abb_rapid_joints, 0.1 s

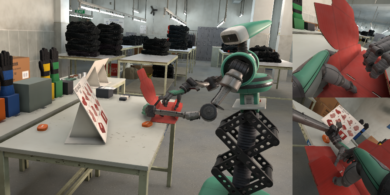R joints 59 19 -75 108 21 -52 40, 451 164 851, 23 26 -94, 61 72 35, 61, tips 16 8 124, 20 84 125, 4 84 125, -12 85 122, -28 87 109. L joints 29 24 -1 68 96 -74 -31, 551 187 801, -17 -82 -54, -88 37 -29, 96, tips 28 13 123, 21 -98 126, 4 -106 125, -13 -107 122, -29 -104 102. Torso joints 217. Base. Camera -86 1941 1305, 36 -91 -21, -92 -38 5
T_ROB_R: MoveAbsJ [59.4,19.0,-75.5,107.9,20.9,-52.1,39.7], vmax, fine, tool0;
T_ROB_R: g_MoveTo 60.7;
T_ROB_R: Set_thumb [16.3,8.4,124.3];
T_ROB_R: Set_index [20.5,84.0,125.3];
T_ROB_R: Set_middle [4.0,84.3,125.2];
T_ROB_R: Set_ring [-12.4,85.3,121.7];
T_ROB_R: Set_little [-27.8,87.0,109.0];
T_ROB_L: MoveAbsJ [29.4,23.6,-1.0,68.4,96.5,-74.2,-30.6], vmax, fine, tool0;
T_ROB_L: g_MoveTo 96.0;
T_ROB_L: Set_thumb [28.1,13.5,122.5];
T_ROB_L: Set_index [21.1,-98.1,125.8];
T_ROB_L: Set_middle [3.9,-106.5,125.2];
T_ROB_L: Set_ring [-12.6,-107.0,121.8];
T_ROB_L: Set_little [-28.5,-104.4,102.2];
Set_torso [216.7];
Set_base [0.0,0.0,0.0];

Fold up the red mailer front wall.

T_ROB_R: MoveAbsJ [59.6,18.9,-75.5,107.2,20.9,-51.5,39.3], vmax, fine, tool0;
T_ROB_R: g_MoveTo 43.1;
T_ROB_R: Set_thumb [12.7,17.8,124.2];
T_ROB_R: Set_middle [4.3,84.8,126.0];
T_ROB_R: Set_ring [-12.5,85.5,121.8];
T_ROB_R: Set_little [-27.4,87.3,109.0];
T_ROB_L: MoveAbsJ [28.0,22.3,-0.3,68.0,96.9,-73.0,-33.9], vmax, fine, tool0;
T_ROB_L: Set_thumb [9.8,14.4,121.6];
T_ROB_L: Set_index [20.3,-96.7,126.8];
T_ROB_L: Set_middle [3.8,-106.7,125.6];
T_ROB_L: Set_ring [-12.5,-106.8,122.0];
T_ROB_L: Set_little [-28.5,-104.5,102.4];
Set_base [0.1,0.0,0.0];
